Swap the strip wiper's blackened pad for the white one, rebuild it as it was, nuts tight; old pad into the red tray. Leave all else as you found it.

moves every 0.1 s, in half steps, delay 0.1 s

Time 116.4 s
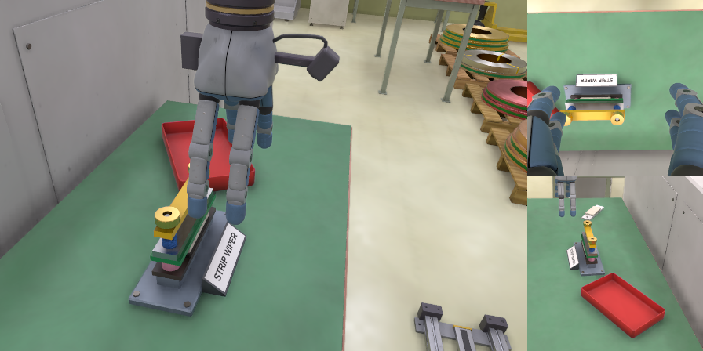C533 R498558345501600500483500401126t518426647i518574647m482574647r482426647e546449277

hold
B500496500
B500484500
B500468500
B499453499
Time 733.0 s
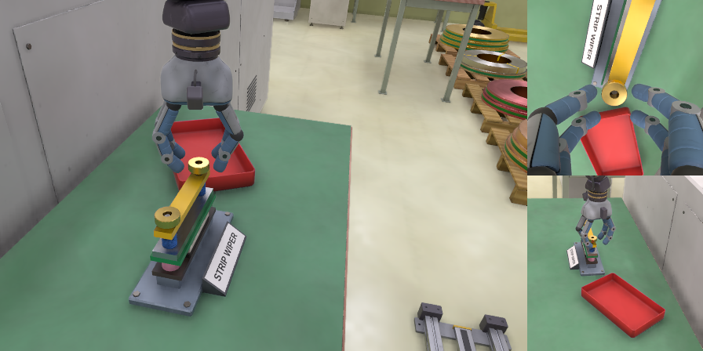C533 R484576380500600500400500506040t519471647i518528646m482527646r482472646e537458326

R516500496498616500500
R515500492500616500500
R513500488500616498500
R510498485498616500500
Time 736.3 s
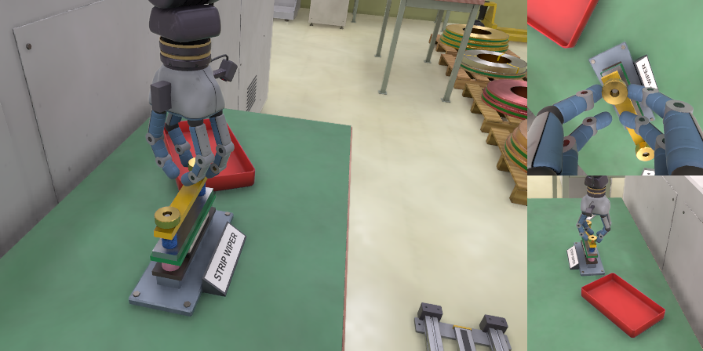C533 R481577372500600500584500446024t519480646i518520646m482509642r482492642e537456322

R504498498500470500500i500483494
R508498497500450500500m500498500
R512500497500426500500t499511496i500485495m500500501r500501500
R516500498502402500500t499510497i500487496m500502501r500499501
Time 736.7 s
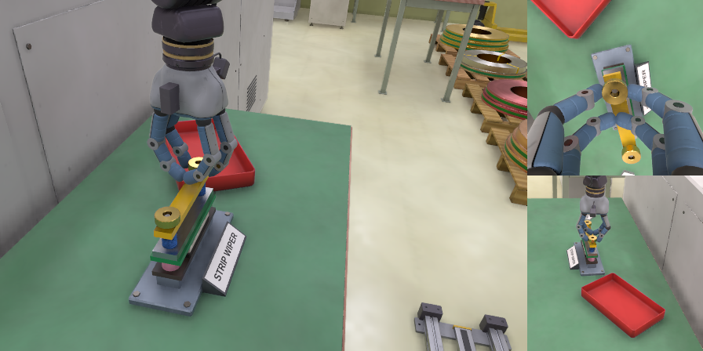C533 R482576372500600500597500476024t520480647i518520646m482508642r482494642e538456321

R516500500502388500500t499509497i500489496m500503501r500497501
R518500502500382500500t499508497i500490497m500504501r500496501
R517500506500380500500t499505498i500493498m500506502r500493502
R515498510500380500500r500495502
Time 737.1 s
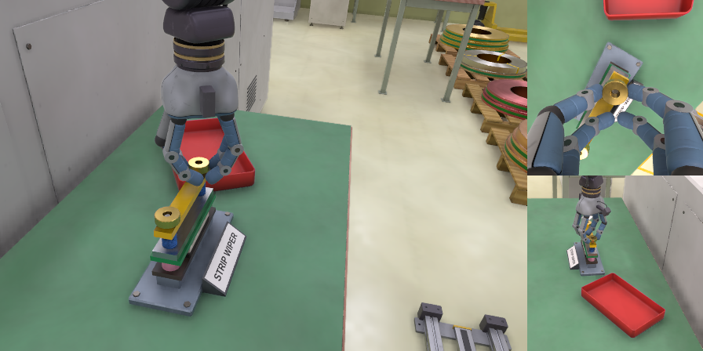C533 R486576372500600500585500553025t519480647i518521646m482511644r482490643e539455321

R512498513502382500500t499508497i500488496m500499500r500501500
R508500517502382502500t500511496i500483494m500493497r500507497
R504500518500380502500t500513496i500482494m500491497r500509497
R502500518500380500500i500481494m500493497r500507497
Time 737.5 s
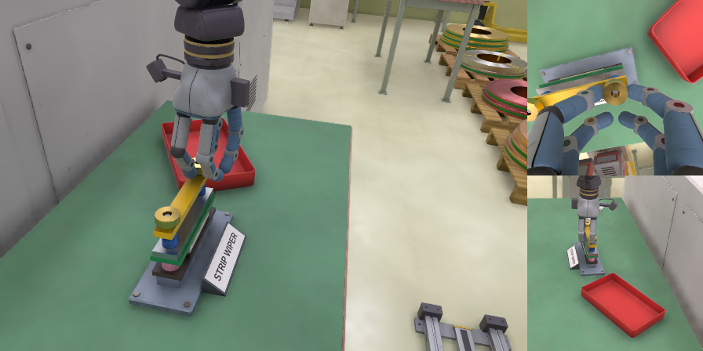C533 R488576375500600500529500596024t519481646i518521646m482510643r482491643e540455322

R500500516502382500500t499512496i500482494m500497499r500503499
R500500516502382500500t498510497i500486496m500501501r500499501
R494500515502380500500t498507498i501489497m500504502r500496502
R490500515502380500500t499506498i501491497m500506502r500494502
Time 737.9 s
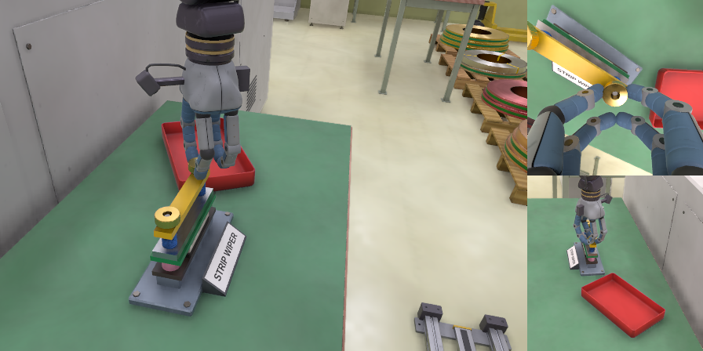C533 R486576378500600500440499580024t519480647i518520647m482508643r482493643e539456324

R487500512500380500500t499505498i501493498m500507502r500493502
R485500508500380500500t499504499i501494498m500506502r500494502
R483500506502382500500i501495499
R482500502502382500500t499507498i501491498m500499500r500501500
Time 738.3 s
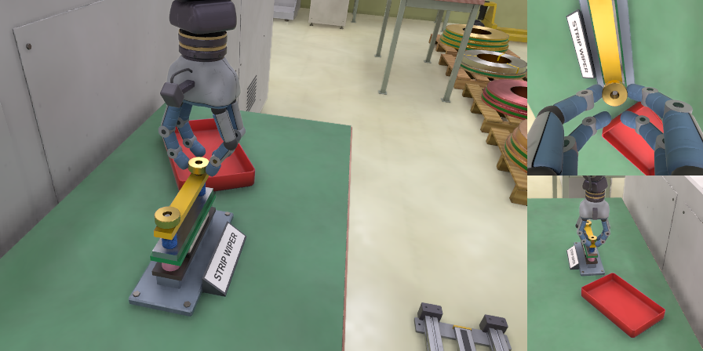C533 R484576380500600500401500510025t519479647i518521647m482515645r482486645e537458326

R482500498502382500500i501490497
R483500494502380500500t500509497i501490497m500497499r500503499
R485500490500380500500t500506498i501494498m500501500r500499500
R485500490500382502500i501494498
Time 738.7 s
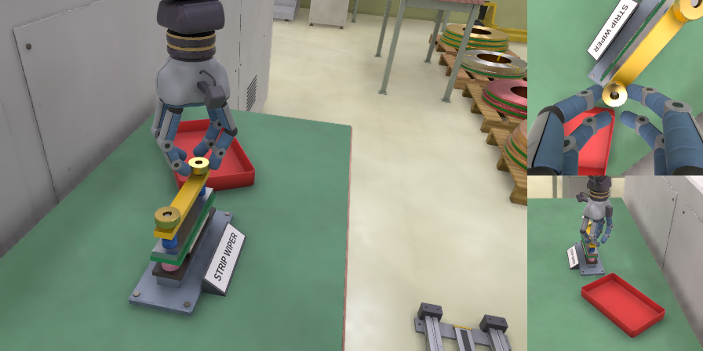C533 R481576379500600500425500433025t519480647i518520647m482513645r482488645e536458325

R488500485500382502500
R492498483502382502500
R496500480502382500500i501493498
R500500480502382500500i501493498
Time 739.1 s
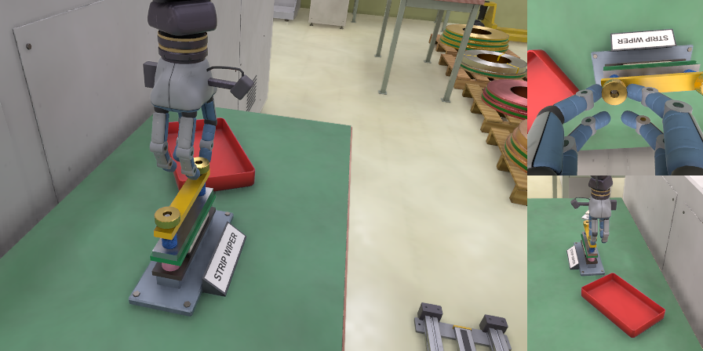C533 R479576376500600500488500401025t519479647i518520647m482515645r482486645e535458324

R500500484500394500500t499508497i501492497m500498499r500502499
R505498487500414500500t499509497i501490497m500496499r500504499
R503500492500444500500t499511496i501488496m500495498r500505498
R504500496500474500500t500509497
